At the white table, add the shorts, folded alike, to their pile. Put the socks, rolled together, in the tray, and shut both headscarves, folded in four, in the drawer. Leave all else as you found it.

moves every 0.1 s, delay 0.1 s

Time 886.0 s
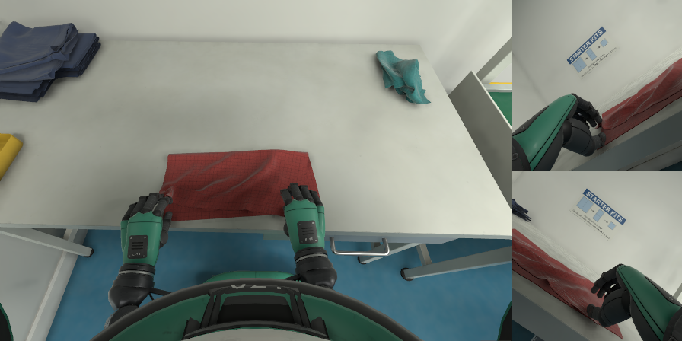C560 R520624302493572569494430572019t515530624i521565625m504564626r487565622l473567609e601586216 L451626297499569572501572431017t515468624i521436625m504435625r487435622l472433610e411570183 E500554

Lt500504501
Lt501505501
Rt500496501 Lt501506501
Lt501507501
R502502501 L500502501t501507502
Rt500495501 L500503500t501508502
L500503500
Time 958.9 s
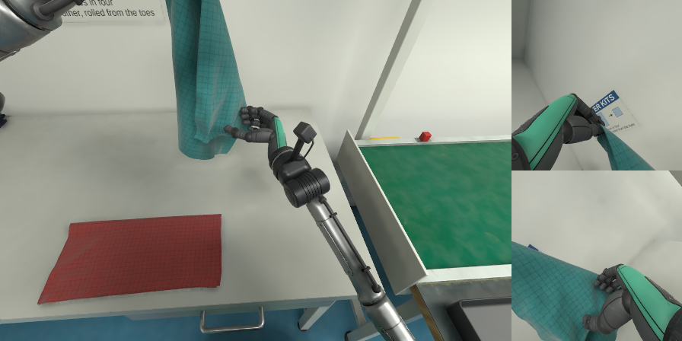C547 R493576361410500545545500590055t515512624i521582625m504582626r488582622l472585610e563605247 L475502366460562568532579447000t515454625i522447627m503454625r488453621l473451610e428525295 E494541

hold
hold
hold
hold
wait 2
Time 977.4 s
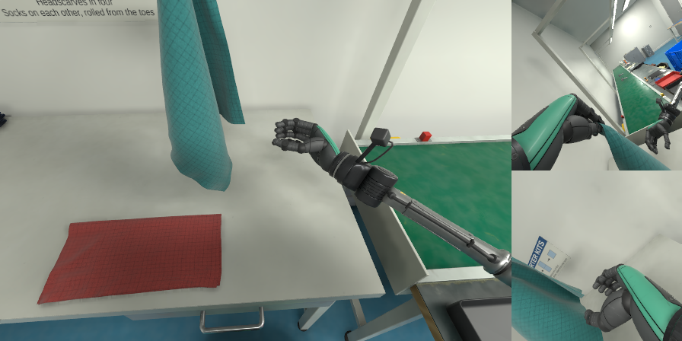C547 R516580356401499516516500599037t515522624i521574625m504575625r488576622l472579610e610579255 L472498363552585511417553484000t513450624i522446627m502453626r488453621l473451610e415512286 E494541

R480496524500491499500
R477497520500493500500
R473498514e485493527
R469499508t500499500e483499521
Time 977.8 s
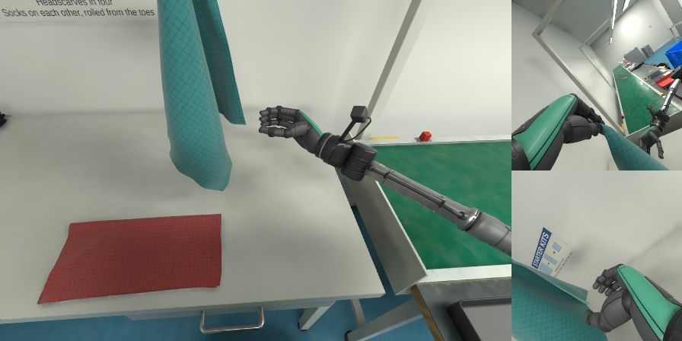C547 R507579365400499504504500600041t515519624i521575625m504575625r488576622l472579610e605574271 L472498363552585511417553484000t513450624i522446627m502453626r488453621l473451610e414512286 E494541

R468499505500500499500e482503516
R468499503e480507513
R474499503e483506511
R481500502
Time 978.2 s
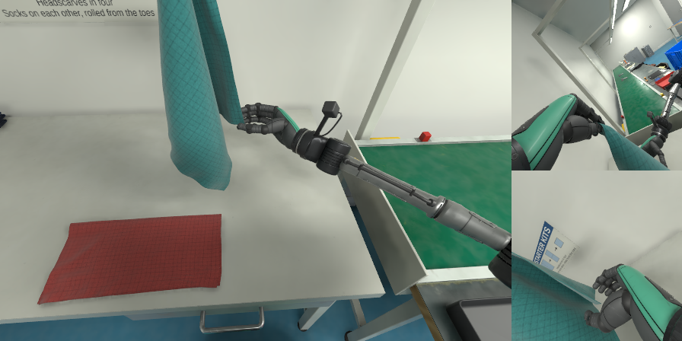C547 R495579368400500504504500600042t515518624i521575625m504575625r488576622l472579610e598574279 L472498363552585511417553484000t513450624i522446627m502453626r488453621l473451610e415512286 E494541

R490500501
hold
L500499499
hold
hold
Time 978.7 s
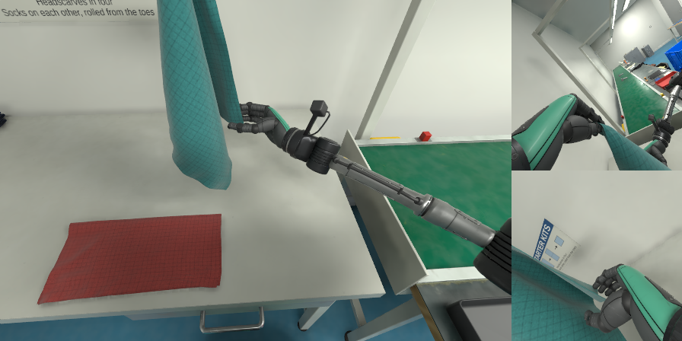C547 R491579368400500504504500600042t515518624i521575625m504575625r488576622l472579610e595576280 L472498363552585511417553484000t513450624i522446627m502453626r488453621l473451610e415512286 E494541

hold
Rt500505500i500495500m500495500r500494500l500496500
hold
Ri500495500m500495500r500494500
Rt500504500i500495500m500495500r500494500l500496500
Ri500495500m500495500r500494500l500496500
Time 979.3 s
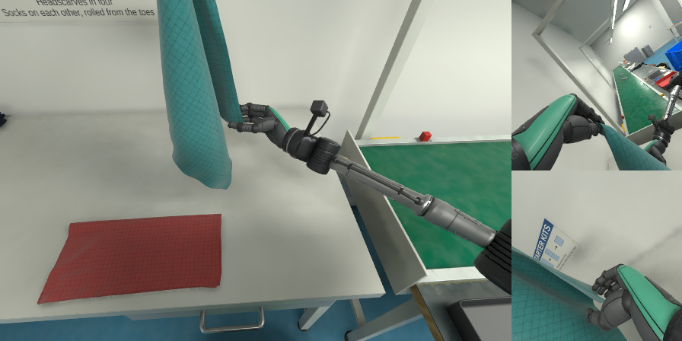C547 R491579368400500504504500600032t515523624i521570625m504570626r488570622l472575610e595576280 L472498363552585511417553484000t513450624i522446627m502453626r488453621l473451610e415512286 E494541

Rt500504500i500495500m500494500r500494500l500495500
Rt500504500i500495500m500494500r500494500l501495500
Rt500504500i500495500m500494500r500494500l501494500
Rt500504500i500495500m500494500r500494500l500494500
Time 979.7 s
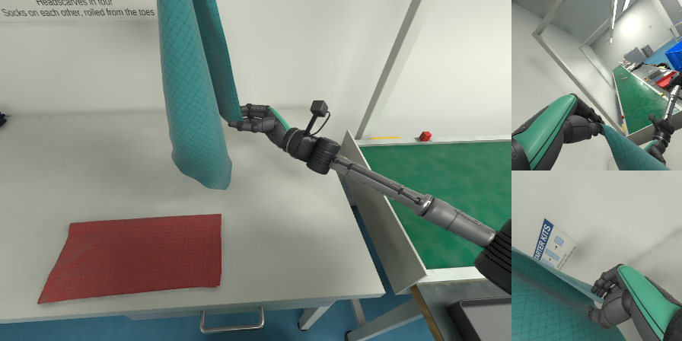C547 R491579368400500504504500600022t515527624i521564625m504563626r488563622l472569610e595576280 L472498363552585511417553484000t513450624i522446627m502453626r488453621l473451610e415512286 E494541

Rt500504500i500495500m500494500r500494499l500494500
Rt500504500i500495500m500494500r500494499l500494500
Rt500505500i500494500m500494500r500495500l500494500
Rt500505500i500494500m500495500r500496500l500494500
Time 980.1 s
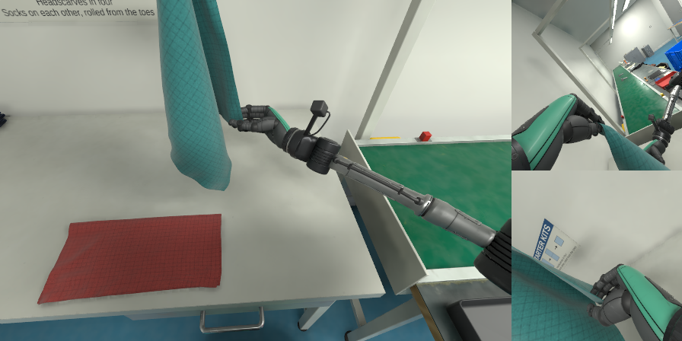C547 R491579368400500504504500600010t515531624i521558626m504556626r488555621l472562610e595576280 L472498363552585511417553484000t513450624i522446627m502453626r488453621l473451610e415512286 E494541

Rt499505500i500494500l500494500
Rt499505500i500494499m500495499r500495500l500494500
Rt500505500i500494498m500495499l500494499
Rt500505500l500495499
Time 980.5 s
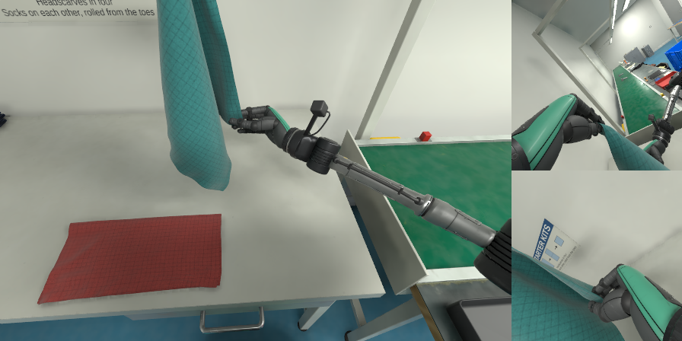C547 R491579368400500504504500600000t515537624i521551626m504550626r488550622l472554610e595576280 L472498363552585511417553484000t513450624i522446627m502453626r488453621l473451610e415512286 E494541

Rt500507500
Rt501508498
Rt502521492i499490497m500493497
Rt504532485i498484493m501489495
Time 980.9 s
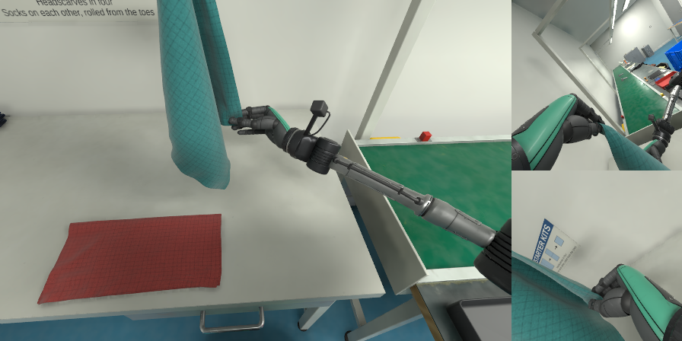C547 R491579368400500504504500600000t515538626i522551625m504549626r488547622l472549609e595576280 L472498363552585511417553484000t513450624i522446627m502453626r488453621l473451610e415512286 E494541

Rt504534482i497481492m501489494
Rt504533483
hold
hold
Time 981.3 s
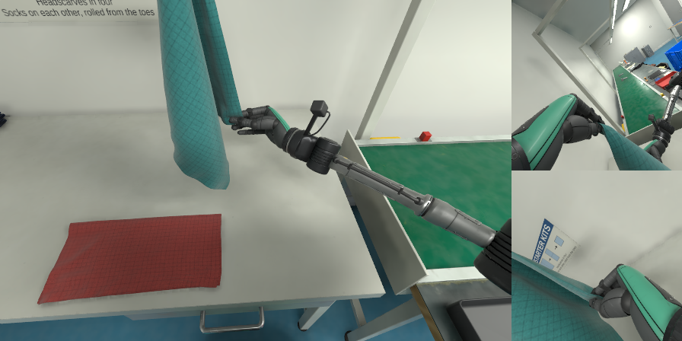C547 R491579368400500504504500600000t515542624i521550626m503547626r488547622l472549609e595576280 L472498363552585511417553484000t513450624i522446627m502453626r488453621l473451610e415512286 E494541

Ri497481491
hold
hold
hold
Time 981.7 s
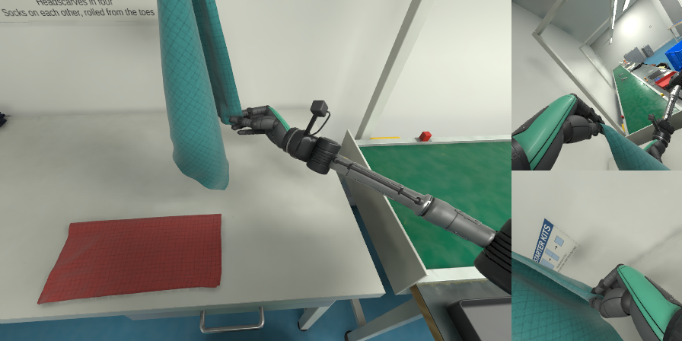C547 R491579368400500504504500600000t516542624i522550626m502546625r488547622l472549609e595576280 L472498363552585511417553484000t513450624i522446627m502453626r488453621l473451610e415512286 E494541

hold
hold
hold
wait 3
R504497500500500496500 L496500499
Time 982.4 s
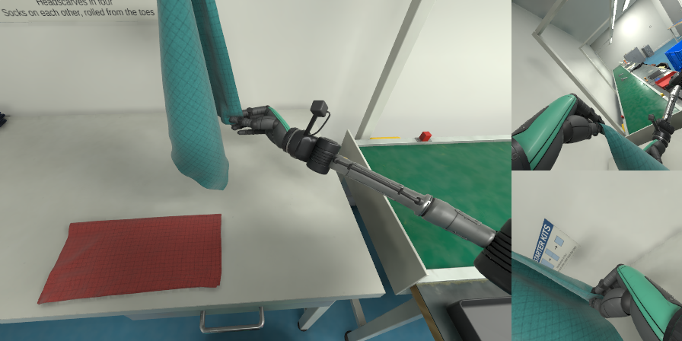C547 R491579368400500504504500600000t516542624i522550626m502546625r488547622l472549609e595576280 L472498363552585511417553484000t513450624i522446627m502453626r488453621l473451610e415512286 E494541

R509494500501501493500 L493501499500500499500
R513491501502501490500 L490502498501500498500
R514491500503501489500 L489503497501500498500
R515489500503501488500 L488504497501500497500
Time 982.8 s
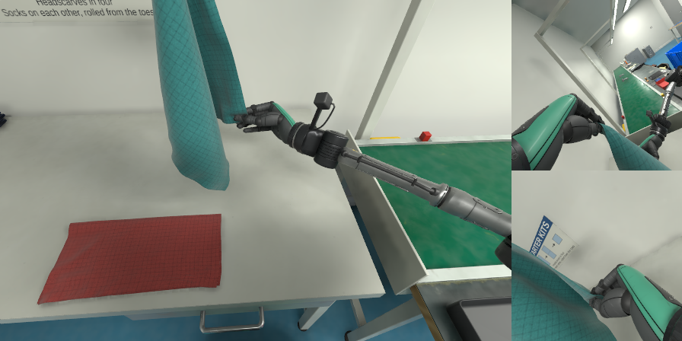C547 R494577368401510505505498600000t516542624i522550626m503546625r488547622l472549609e599569282 L469499362553584512418555484000t514450624i522446627m502453626r488453621l473451610e413513286 E494541

R516488499503501487500 L487505498500500497500
R516486499503501486500 L487506497501500497500
R517485500503501485500 L486506497501500497500
R517484500503501484500 L486507497501500496500
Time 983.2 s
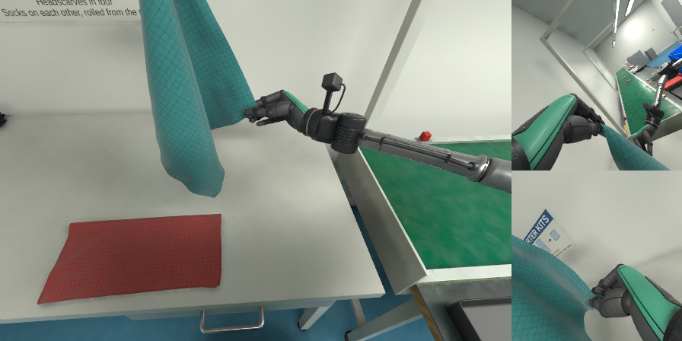C547 R501573368404527508506493600000t516542624i522550626m503546625r488547622l472549609e606554284 L464501362557581513420558484000t514450624i522446627m502453626r488453621l473451610e408516284 E494541

R518483500503502483500 L486508497501500496500
R518482499503502482500 L486510497501500496500e486509492
R517480499504502482500 L486510497501500496500
R517479499504501481500 L486511497501500496500
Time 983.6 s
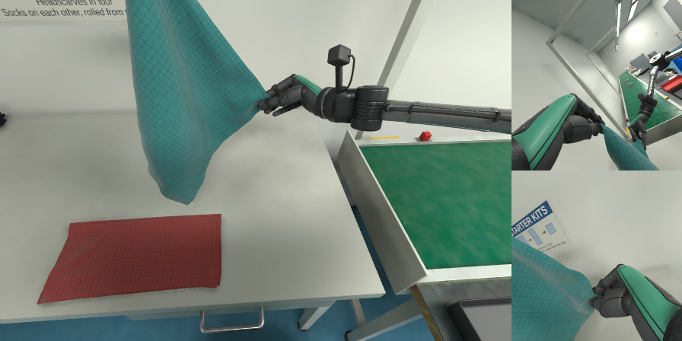C547 R508567368413548512506487599000t516543624i522551626m503546625r488547622l472549609e610532284 L459504361561578514423562485000t514451624i522446627m502453626r488453621l473451610e403520281 E494541

R516478499504501481500 L487512497501500496500
R516477500504502481500 L488513498501500496500e492519495
R515477499504502481500e486447487 L489513497501500496500e493519496
R514476499504502481500e484452486 L489514497501500496500
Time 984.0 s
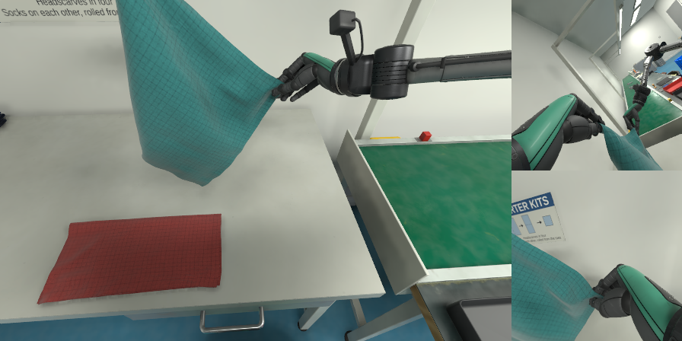C547 R515559368428567517505480598000t516543624i522551626m503546625r488547622l472549609e608509281 L454509360565574516427567485000t514451624i522446627m502453626r488453621l473451610e398526279 E494541

R513476499504502481500e486461486 L490514498501500496500
R511476499504502481500e489470487 L491514498501500496500
R510476498503502482500e491477488 L492515498501500496500e495519495
R509477498503502482500e492481490 L493515498501500496500e496520495
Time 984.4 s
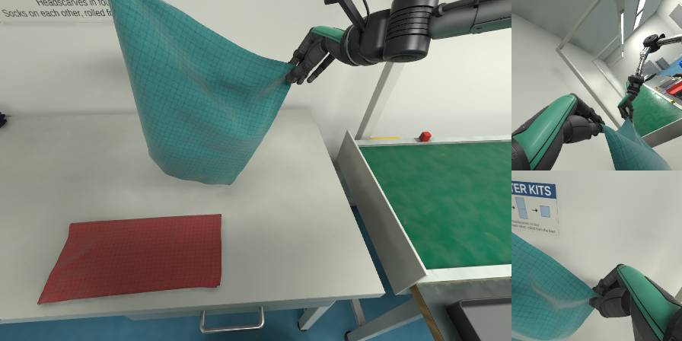C547 R521551368448582523502474597000t516543624i522551626m503546625r488547622l472549609e603494276 L450515359569571517431571486000t514451624i522446627m502453626r488453621l473451610e395532276 E494541

R508477498503501483500e494486491 L494516499501500496500
R506477498503501483500e495490494 L494514499501500496500
R506479498503501484500e497494497 L496516498501500497500
R505479498503502485500e497496499 L497513498501500497500e498515495
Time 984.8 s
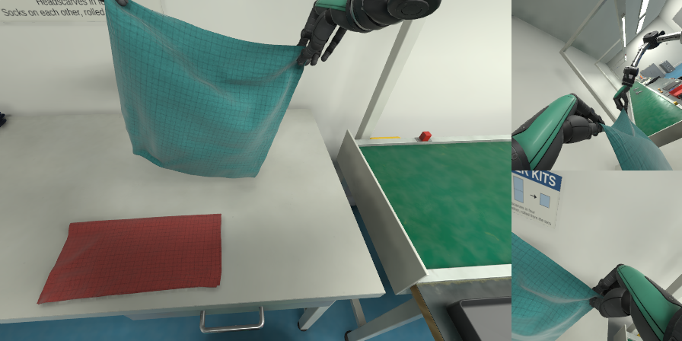C547 R525542367469591527497470595000t516544624i523551626m503546625r488547622l472549609e601488272 L448521358572567519435574487000t514451624i522446627m502453626r488453621l473451610e393539274 E494541

R504480498503501486500e497497500 L498513499501500497500e500516497
R503483498503501487500e497499502 L498513499500500497500e500515497
R502483499503501488500e497499503 L499511499500500497500
R501485499502501490500e496499503 L499510499500500497500
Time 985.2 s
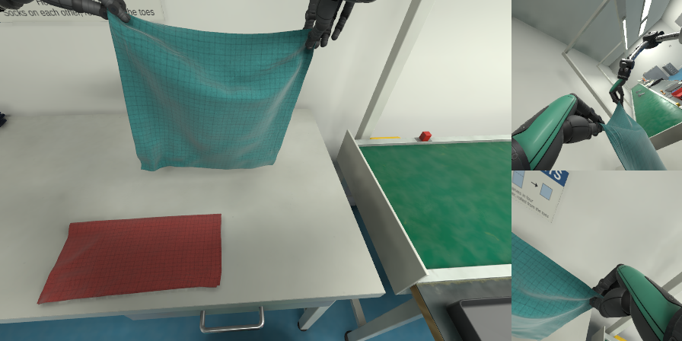C547 R527535366487594532493467594000t516544624i523551626m503546625r488547622l472549609e600487272 L447526358575564520437577487000t514451624i522446627m502453626r488453621l473451610e393545273 E494541

R501487498502501491500e496498502 L500509499501500498500
L500506500e501507498
R500497499 Le502504500
R500500500
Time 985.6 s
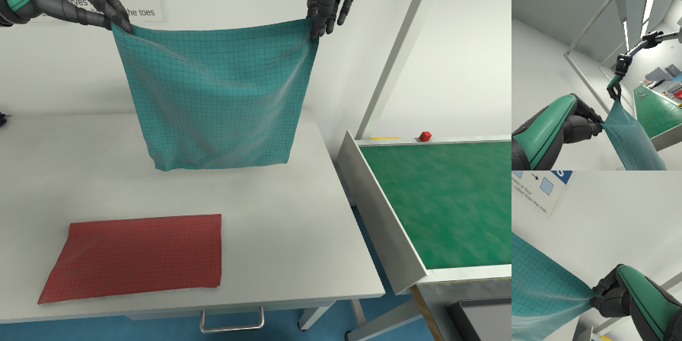C547 R528530366497594534491466594000t516544624i523551626m503546625r488547622l472549609e598486273 L447530358576562521439579488000t514451624i522446627m502453626r488453621l473451610e393548271 E494541

hold
hold
hold
hold
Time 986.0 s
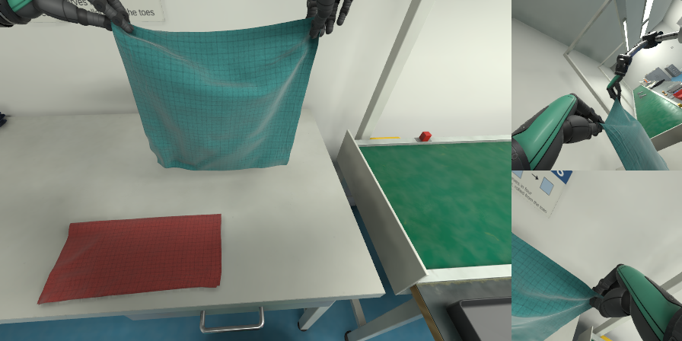C547 R528530366497594534491466594000t516544624i523551626m503546625r488547622l472549609e598486273 L447530358576562520439578488000t514451624i522446627m502453626r488453621l473451610e393548272 E494541

hold
hold
hold
hold
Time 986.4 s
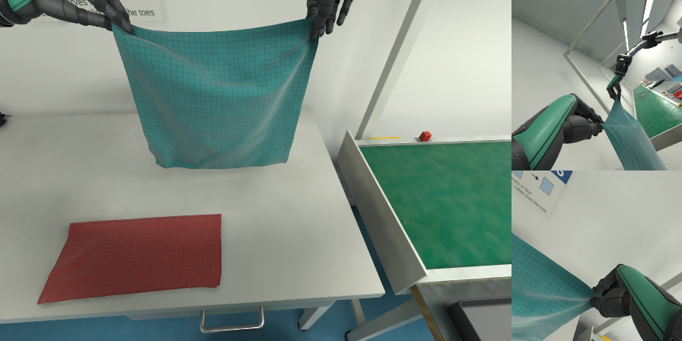C547 R528530366496594534491466594000t516544624i523551626m503546625r488547622l472549609e598486273 L447530358576562520439578488000t514451624i522446627m502453626r488453621l473451610e393548272 E494541

hold
B500501500
B500504500
B499508500
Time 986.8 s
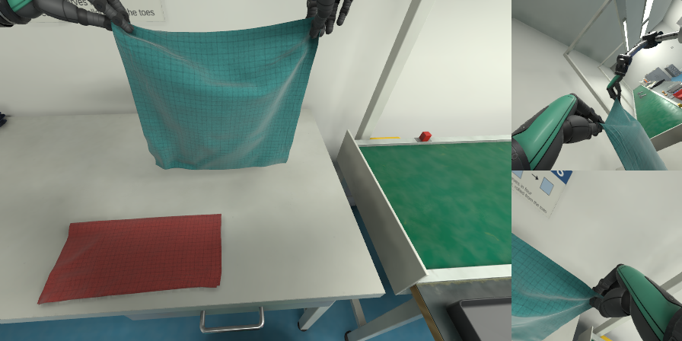C547 R528531366496594534491466594000t516544624i523551626m503546625r488547622l472549609e598486273 L447530358576562520439578488000t514451624i522446627m502453626r488453621l473451610e393548272 E494541

L498500499 B498514500
B497519500
B497524500
R498499499500500499500 B496528500
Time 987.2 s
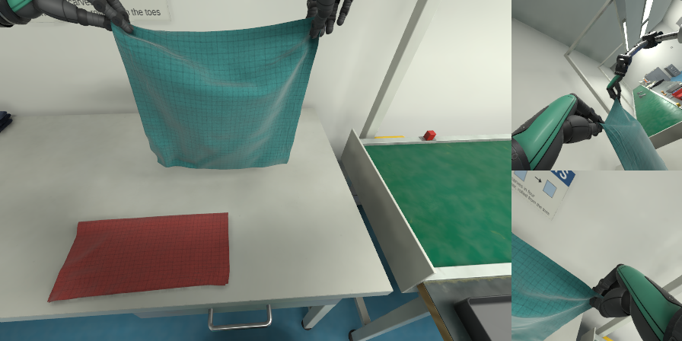C547 R528531366496594534491466594000t516544624i523551626m503546625r488547622l472549609e599486273 L447530358576562520439578488000t514451624i522446627m502453626r488453621l473451610e394548272 E494541

B496533500
B495538500
B495542500
B494545500
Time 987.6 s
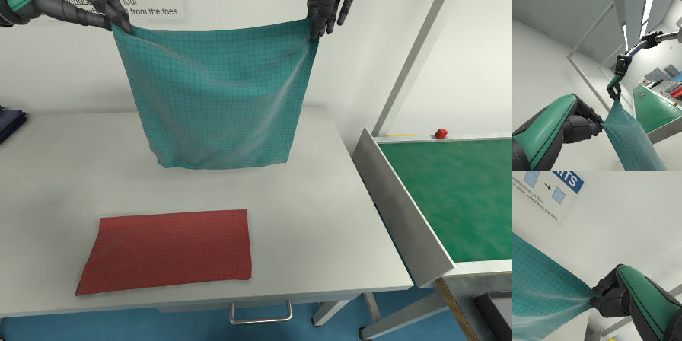C547 R528531366497594534491466594000t516544624i523551626m503546625r488547622l472549609e600486273 L447530358576562520439578488000t514451624i522446627m502453626r488453621l473451610e394548272 E494541

B494548500
R499499499 B493552500
B493555500
B493558500
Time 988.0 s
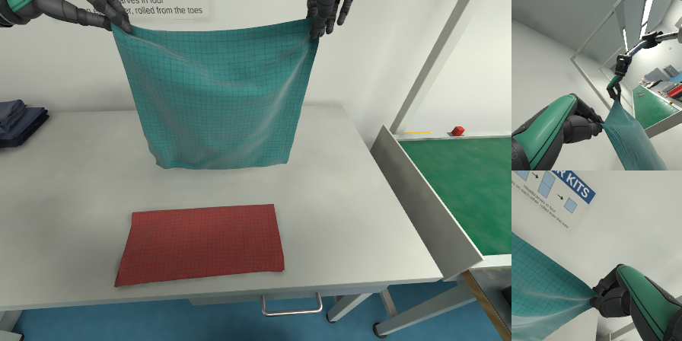C547 R528531366497594534491466594000t516544624i523551626m503546625r488547622l472549609e600486273 L447530358576562520439578488000t514451624i522446627m502453626r488453621l473451610e395548272 E494541

B493560500
B492562500
B492563500
B492564500
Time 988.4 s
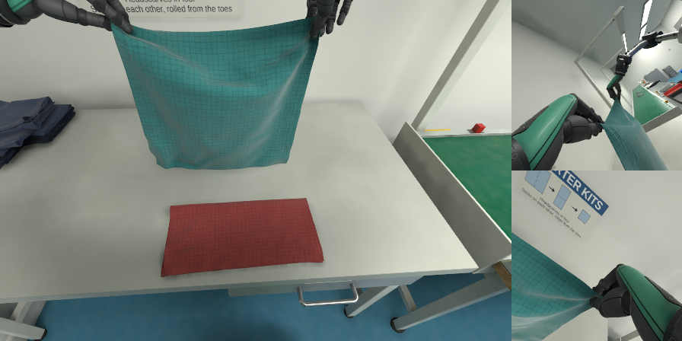C547 R528530366497594534491466594000t516544624i523551626m503546625r488547622l472549609e601486273 L447530358576562520439578488000t514451624i522446627m502453626r488453621l473451610e396548272 E494541

B492564500
B491564500
B491564501
B492564501
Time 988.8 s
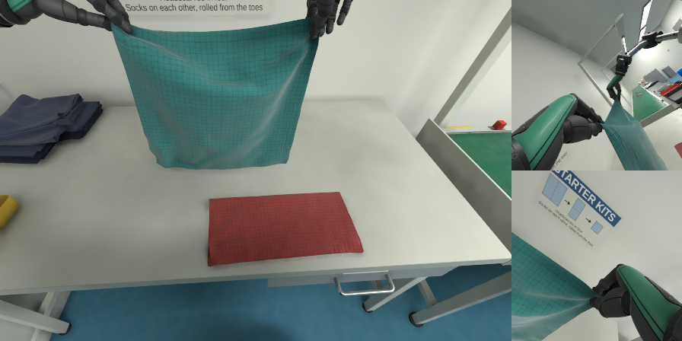C547 R528530366497594534491466594000t516544624i523551626m503546625r488547622l472549609e601486273 L447530358576562520439578488000t514451624i522446627m502453626r488453621l473451610e396548272 E494541

B492563500
B492562500
B492560500
B493557500
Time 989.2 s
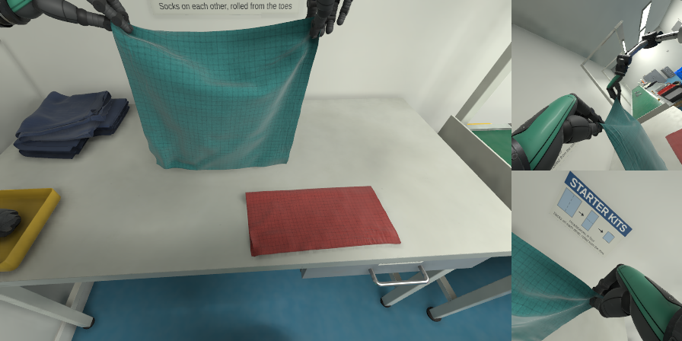C547 R528530366497594534491466594000t516544624i523551626m503546625r488547622l472549609e601486273 L447530358576562520439578488000t514451624i522446627m502453626r488453621l473451610e396548272 E494541

B493554500
B493552500
B494549500
B495545500
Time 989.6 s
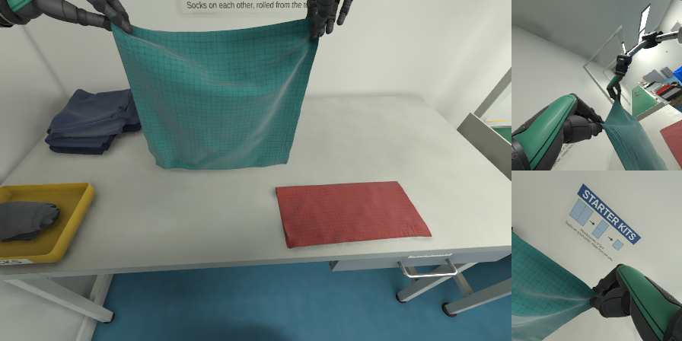C547 R528530366497594534491466594000t516544624i523551626m503546625r488547622l472549609e601486273 L447530358576562520439578488000t514451624i522446627m502453626r488453621l473451610e395548272 E494541

B495541500
B495537500
B496532500
B496528500
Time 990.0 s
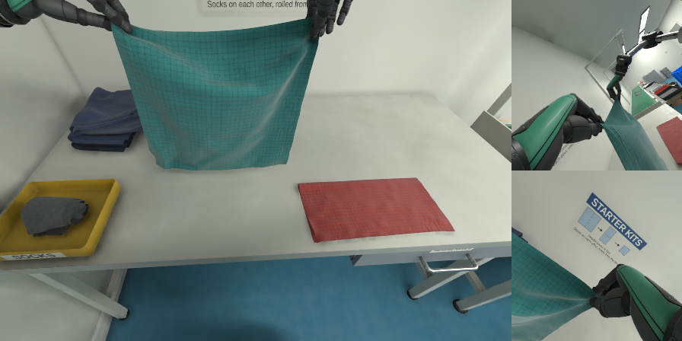C547 R528530366497594534491466594000t516544624i523551626m503546625r488547622l472549609e600486273 L447530358576562520439579488000t514451624i522446627m502453626r488453621l473451610e395548272 E494541

B497523500
B497519500
B499513500
B499508500
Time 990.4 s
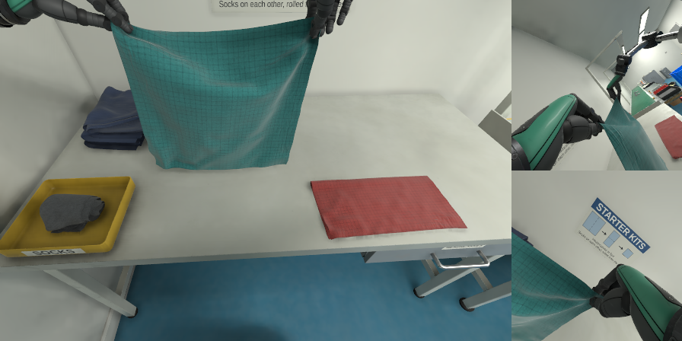C547 R528530366497594534491466594000t516544624i523551626m503546625r488547622l472549609e599486273 L447530358576562520439579488000t514451624i522446627m502453626r488453621l473451610e394548272 E494541

hold
hold
hold
hold
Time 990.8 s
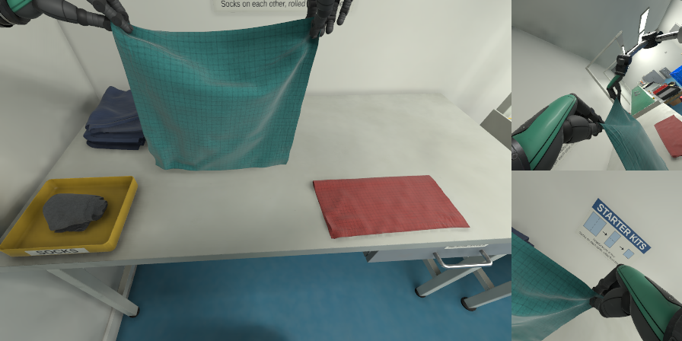C547 R528530366497594534491466594000t516544624i523551626m503546625r488547622l472549609e598486273 L447530358576562520439578488000t514451624i522446627m502453626r488453621l473451610e393548272 E494541

hold
hold
hold
E503504
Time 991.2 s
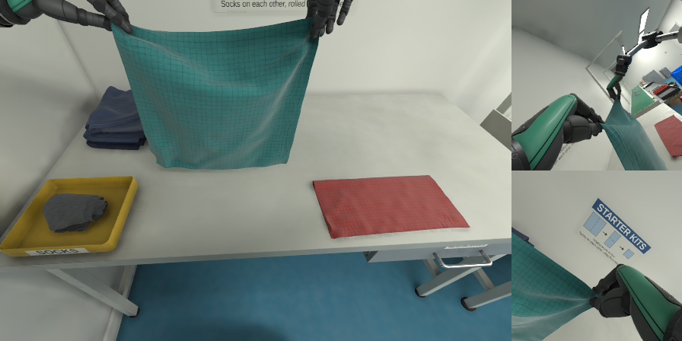C547 R528530366497594534491466594000t516544624i523551626m503546625r488547622l472549609e598486273 L447530358576562520439578488000t514451624i522446627m502453626r488453621l473451610e393548272 E494541

E512517
E523530
E525533
hold
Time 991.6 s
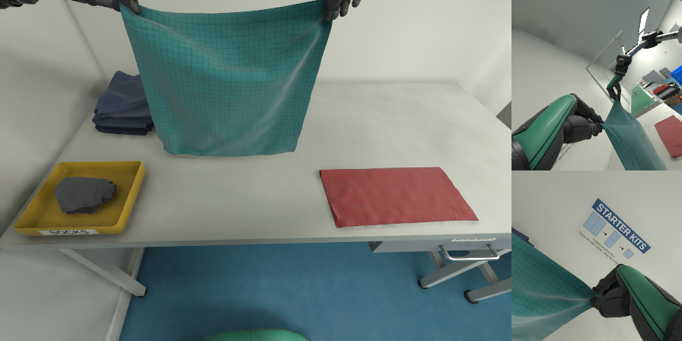C550 R535529365499594534496466594000t516544624i523551626m503546625r488547622l472549609e600485269 L453529361577562516439578491000t514451624i522446627m502453626r488453621l473451610e395547278 E497545

hold
hold
hold
hold
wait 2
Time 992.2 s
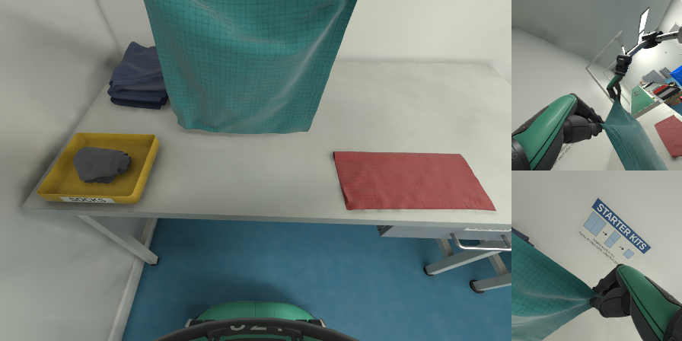C554 R541528365500594534500466594000t516544624i523551626m503546625r488547622l472549609e602484265 L459527364577562513438578494000t514451624i522446627m502453626r488453621l473451610e397546284 E500549

R499500510e498505509 L499501509499498501500
R498500520500499500500e496510517 L497502519497495501500
R497501526e495513522 L496503526497494501500
R497503527499499500500e493512521 L496503526499493500500
R497503525499500500500e490509519 L497503524500493501500
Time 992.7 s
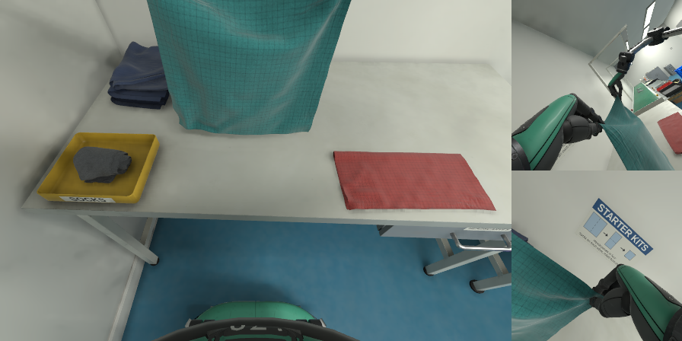C554 R540528371500594534500466594000t516544624i523551626m503546625r488547622l472549609e601487270 L458528371576563515438577488000t514451624i522446627m502453626r488453621l473451610e400544287 E500549

R497504523499500500500 L496504522500493501500
R496504521499500500500 L496504521500494501500
R497505521499500500500 L496504521500494501500
R497506520499500500500 L497506519499494501500
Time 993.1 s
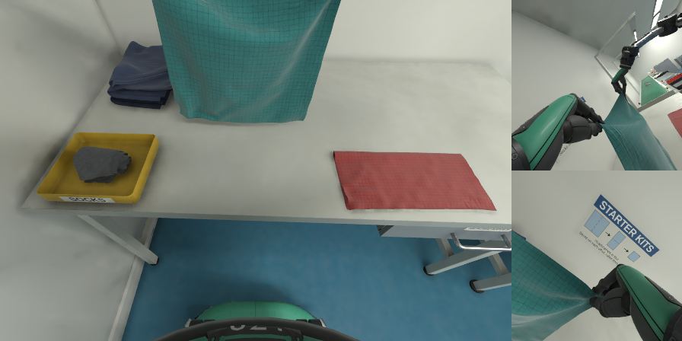C554 R539530380500595531499469595000t516544624i523551626m503546625r488547622l472549609e596490277 L457530380574564521438577483000t514451624i522446627m502453626r488453621l473451610e404542290 E500549

R498506518499500500500 L497506517499494501500
R498507515498500500500 L497508514500495501500
R498507512498500500500 L497508511500496501500
R499509509498500500500 L498508508500497501500
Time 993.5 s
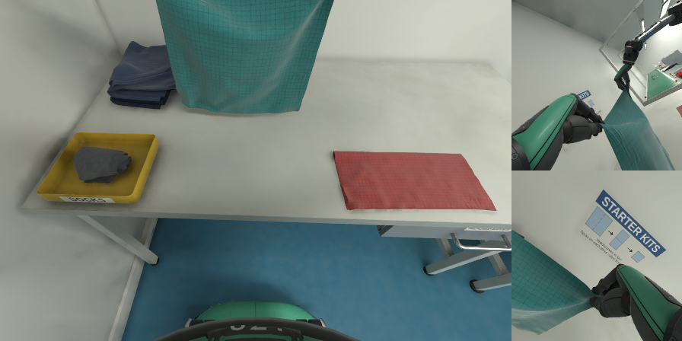C554 R538533388500596529499471596000t516544624i523551626m503546625r488547622l472549609e591492283 L455533387571565526439576477000t514450624i522446627m502453626r488453621l473451610e408541293 E500549

R499509506498500500500 L499508506499497502500
R500510502497500500500e496501503 L500510502
R500511498497500500500 L500511498499499502500
R500513494497500500500 L500513494500500502500
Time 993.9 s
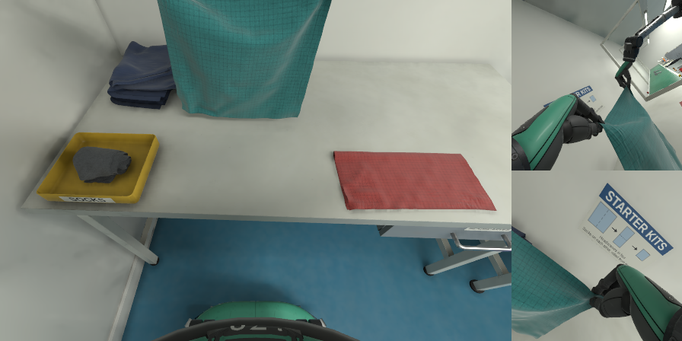C554 R538537390500597525499475597000t516544624i523551626m503546625r488547622l472549609e589494285 L455537390569567528438574474000t514450624i522446627m502453625r488453621l473451610e409541293 E500549

R500514490497500500500 L500514490500500502500
R500516488496500500500 L500516488499500502500
R501516487496500500500 L500516486499500502500
R500517485495500500500 L500516485499500502500e484508486
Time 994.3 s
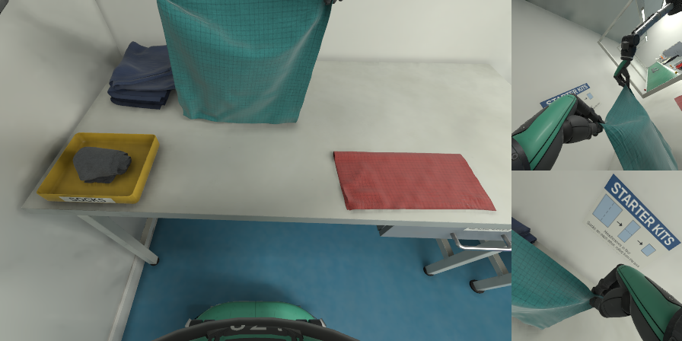C554 R538543387500598521499479598000t516544624i523551626m503546625r488547622l472549609e590495285 L455543387567569528436572474000t514450624i522446627m502453625r488453621l473451610e405545290 E500549

R500516484495500500500 L500516484499500502500
R500516482494500500500 L500517481499501502500
R501517480494500500500 L500517479499502502500
R500518478494500499500e511508497 L500517477499502502500
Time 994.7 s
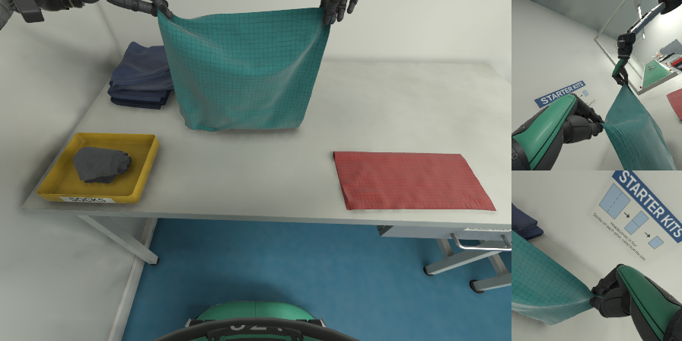C554 R538549381500599514499486599000t516544624i523552626m503546625r488547622l472549609e593496284 L455550380565571526434570473000t514450624i522446627m502453625r488453621l473451610e399549284 E500549

R501517476494500499500 L500517476499502502500
R500517474493500500500 L500518474499503502500
R500517473493500500500 L500518473499503502500
R500518473493500500500 L500517472499503502500
